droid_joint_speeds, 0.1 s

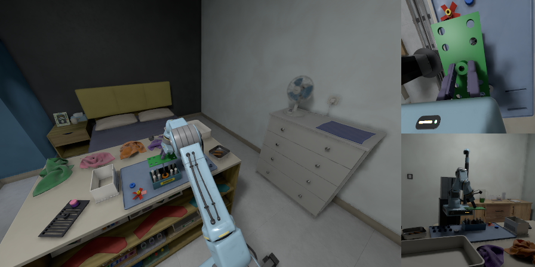R joints 3 49 -10 67 14 88 43, 697 8 201, 2 50 -87, 100 -5 0, 21. Torso joints 516. Base. Camera 17 138 729, 74 -44 -50, -51 -86 0

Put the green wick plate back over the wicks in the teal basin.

[0.00, 0.02, 0.00, 0.04, 0.04, -0.06, -0.01, 0.84, -0.001, 0.000, 0.000, 0.00]
